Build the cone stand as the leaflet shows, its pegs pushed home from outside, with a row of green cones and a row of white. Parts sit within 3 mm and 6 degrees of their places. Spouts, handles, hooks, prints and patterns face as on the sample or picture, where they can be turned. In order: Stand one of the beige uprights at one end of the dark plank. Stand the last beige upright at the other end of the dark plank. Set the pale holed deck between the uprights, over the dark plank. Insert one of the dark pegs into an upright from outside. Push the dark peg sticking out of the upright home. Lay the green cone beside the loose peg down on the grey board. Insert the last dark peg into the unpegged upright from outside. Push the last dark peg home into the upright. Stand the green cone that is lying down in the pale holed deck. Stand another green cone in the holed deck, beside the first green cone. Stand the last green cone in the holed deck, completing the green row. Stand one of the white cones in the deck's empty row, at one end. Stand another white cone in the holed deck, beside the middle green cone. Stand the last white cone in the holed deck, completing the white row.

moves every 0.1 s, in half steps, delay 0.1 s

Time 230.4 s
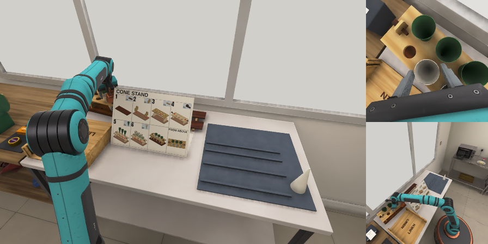C538 R388645502478592532582500558064

R524400515500500497500
R539378528498498496500
R550368536496498492475
R562366538495498489500
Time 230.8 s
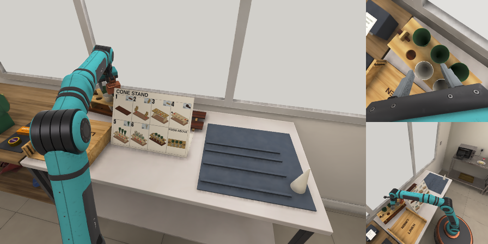C538 R391630505479593531581499558064

R575368530493496485500
R593380509491496481500
R612394487490494477500
R629416462488494476500
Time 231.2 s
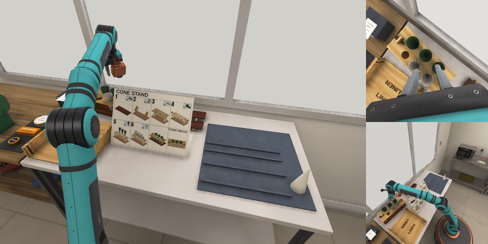C538 R402611509486595527580495560039

R638432445487494475500
R643448432485494473500
R644458423484494472500
R645468418483494470500
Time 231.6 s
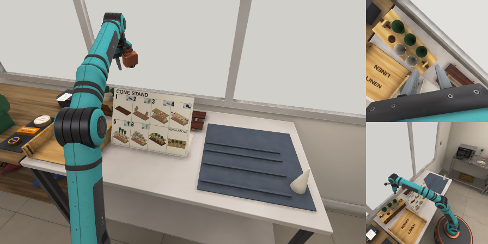C538 R423601502498598520577489563039

R644474412483494470500
R645478409482494472500
R643482408483494471500
R643484405482494473500
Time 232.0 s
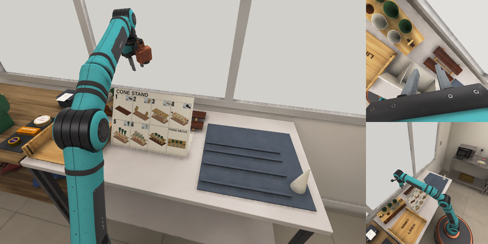C538 R444597489512599512573484567039

R641488405482492472500
R640490404482492472500
R638492403482494473500
R637492403482494473500
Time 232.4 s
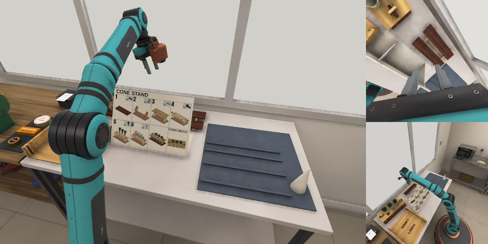C538 R468595474527596503567480572039

R639494402481494474500
R637496401481494474500
R636498400480494472500
R635498400479494473500
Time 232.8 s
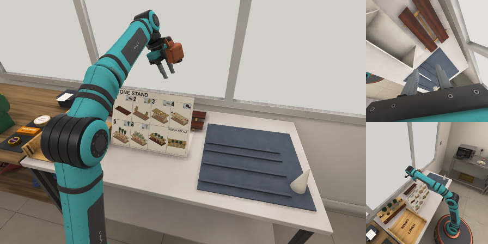C538 R486595461537593496562478575039

R635500400480494473500
R636502401479494474500
R636504402479494473500
R634506402480494473500
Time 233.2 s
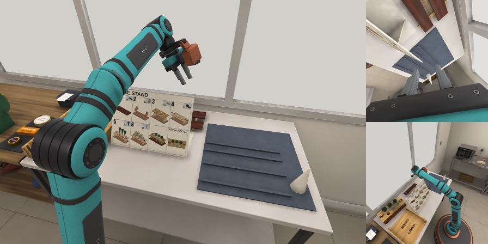C538 R507595447550586488557478579039

R633508400478494474500
R633512401479494473500
R634514401479494476500
R631518401479494476500
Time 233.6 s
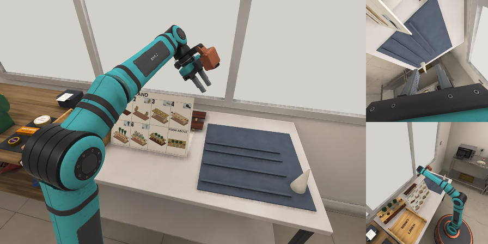C538 R527596432561577480552480583039

R630522402478496476500
R627526402477496474500
R626530403477496474500
R625536405478496474500
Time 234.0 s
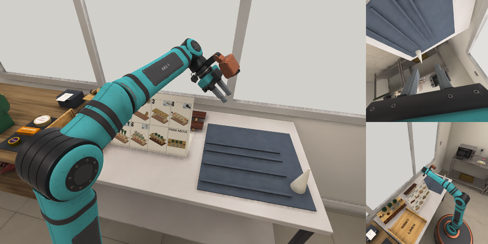C538 R547600418570566474548484586039

R623542406477496476500
R620550407477496476500
R616558408478496476500
R613566410478496476500
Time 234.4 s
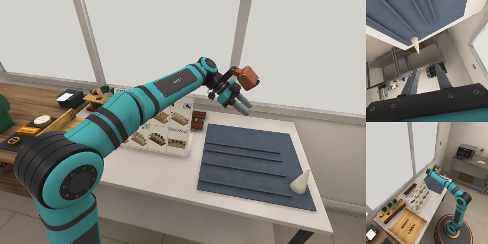C538 R566606404578553468544488589039

R607574412476496476500
R602582415476498476500
R597590417477498478500
R594596419481498480500
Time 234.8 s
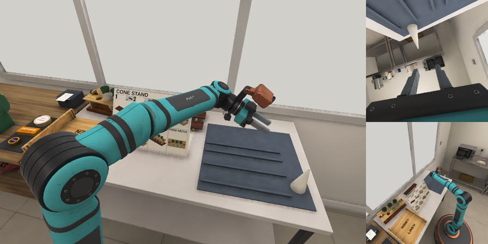C538 R585619389585537463542494591039

R592598420482498482500
R591598422487498487500
R590596425488500488500
R584590430
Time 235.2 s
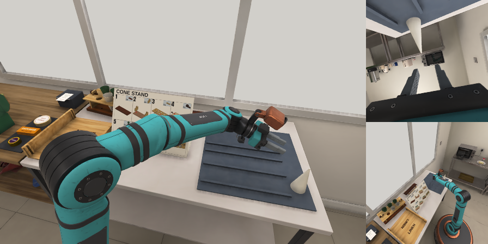C538 R600635377588527461541498591039

R577582438
R559562453496500497500
R542544468
R524522481
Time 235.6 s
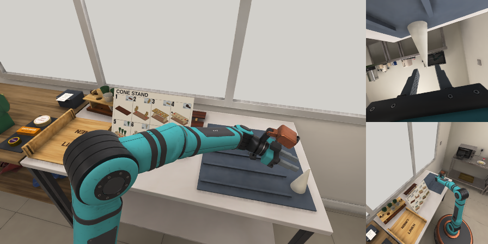C538 R610645370588525460541500591039

hold
hold
hold
hold
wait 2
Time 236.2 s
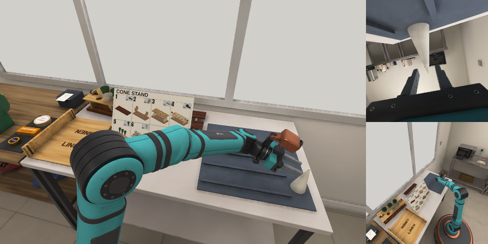C538 R612648368588524460541500591039

R496496500
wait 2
R505508496
R515518490502498499496
R528528484
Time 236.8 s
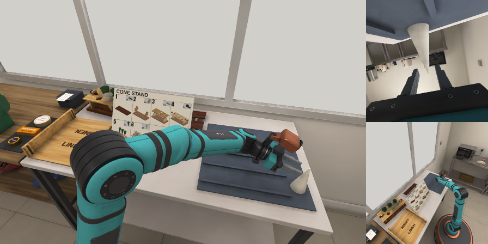C538 R613649368589524460541500591038

R533530482500498500496
R532528483500500500496
R524522486
R515512490500500500496
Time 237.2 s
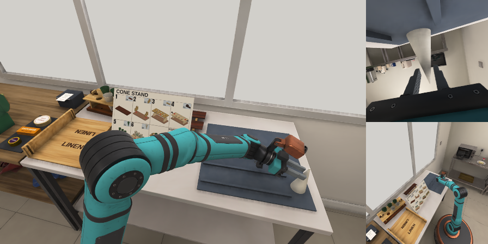C538 R617653366589524461540500591031

hold
R501498497500500500496
hold
R497498499500500500496
hold
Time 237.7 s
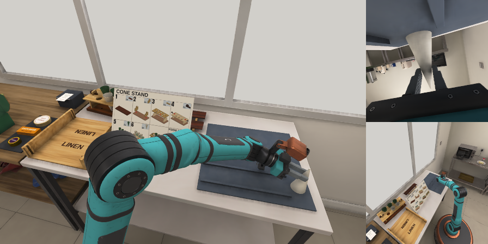C538 R619654365589524461540500591026

hold
R497482499
R495470498502500504500
R475458503505500515500
R454460506509500527500
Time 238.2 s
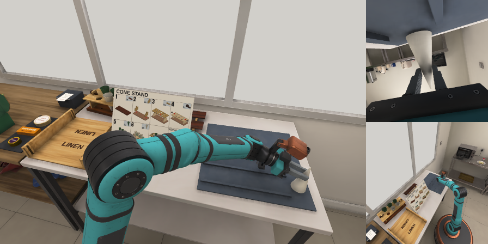C538 R619652365588525461540500591026

R436472511512500539500
R428486512514498547500
R426494516515498550500
R424500517516498552500
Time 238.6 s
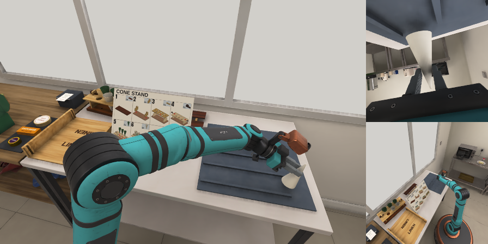C538 R610649367582544463540503592026

R424502516517498554500
R422506517516496554500
R422506516516496554500
R421508515517496554500
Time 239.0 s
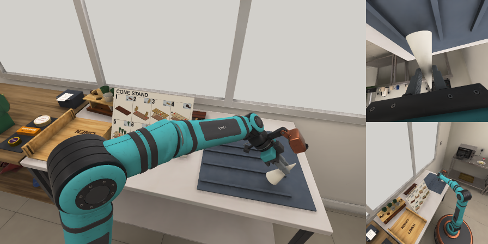C538 R597650369564570469537507593026

R422510516517496554500
R423514517518496553500
R421516517517496553500
R420518516518496551500
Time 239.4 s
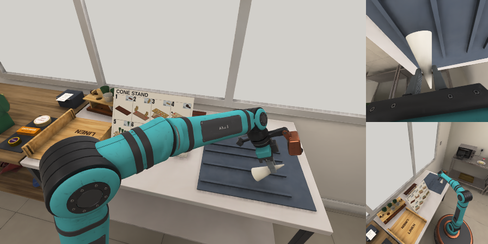C538 R585652372543588477533508594026

R420520515519496551500
R422522515519496553500
R422524514520496552500
R425526514519496553500
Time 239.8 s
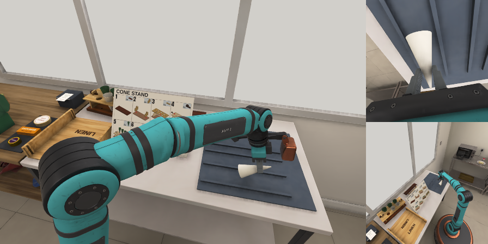C538 R575655374521597486529508595026

R425526515518496553500
R427528513519496553500
R427528514519496553500
R427530513519496551500
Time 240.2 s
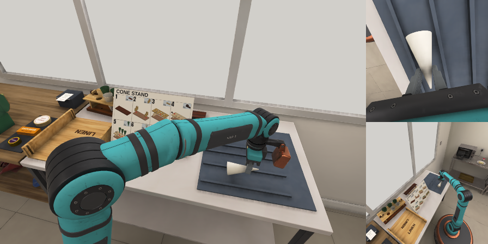C538 R563660377491600497524505597026

R425530514519496551500
R423532514520496549500
R429538512517498539500
R439542509513498530500
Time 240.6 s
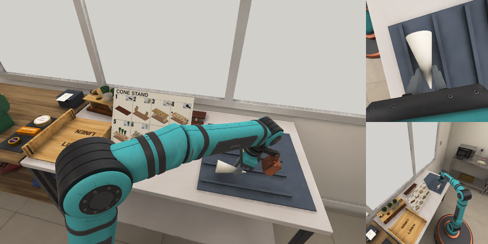C538 R553664380469595505521501598026

R456542505
R476534503
R488522500
R496510499500500502510
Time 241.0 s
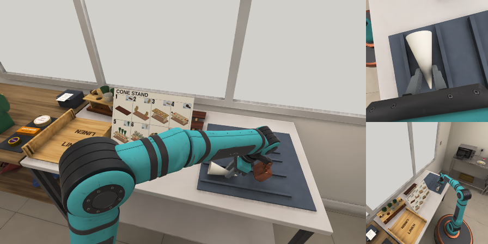C538 R547671381459591509521500598026

hold
hold
hold
R498498498
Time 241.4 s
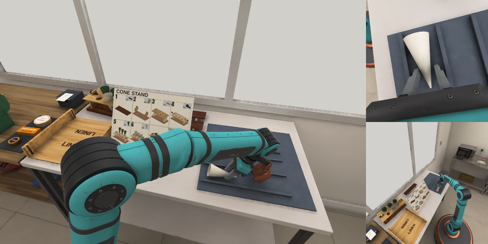C538 R546672381458590509521500598036

hold
hold
hold
hold
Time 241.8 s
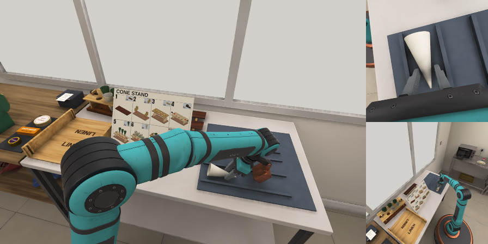C538 R546672381458591509521500598036

hold
R498486498499500496500
R498476498498500492500
R490472500496500480500
R482476502496500468500
R474482503494500458500
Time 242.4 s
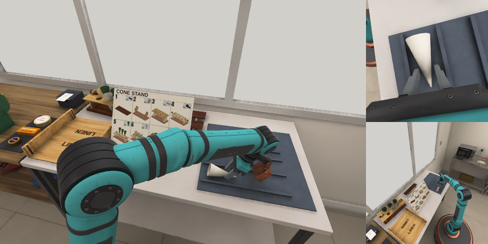C538 R546669381463593508521500598036

R472486503493500453533
R474490503492500451500
R474490503492500449500
R474490503491498447500
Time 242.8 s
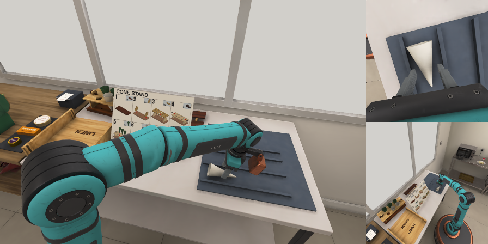C538 R542668381486599504520499598069

R474490501489498447500
R474488501489498447500
R474488503489500447500
R474486503492500449500
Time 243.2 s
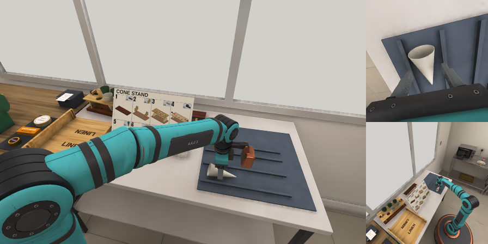C538 R539667382511599499519499598069

R474486503492498449500
R474486503492498449500
R472486504491498447500
R470486504489498447500
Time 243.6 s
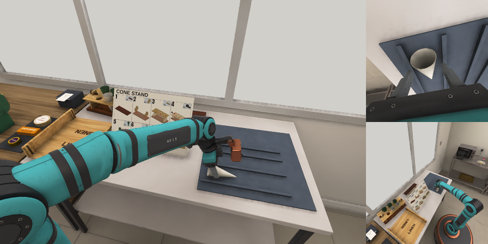C538 R535665382537593494519499598069

R470484504489498447500
R472482504490498449500
R472482504492500449500
R470482504493500453500
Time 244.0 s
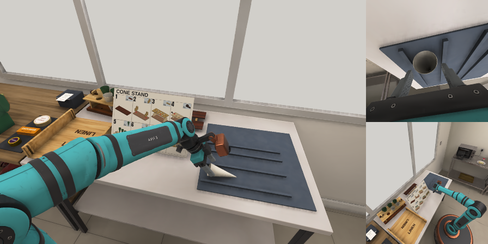C538 R531663383564576489517500598069

R471484506493500456500
R475490505494498469500
R480496504496498478500
R488498500498500488500
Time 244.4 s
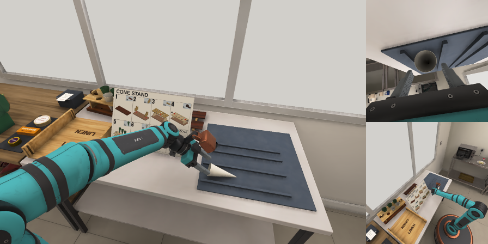C538 R527661384578562487517499598069

hold
hold
hold
hold
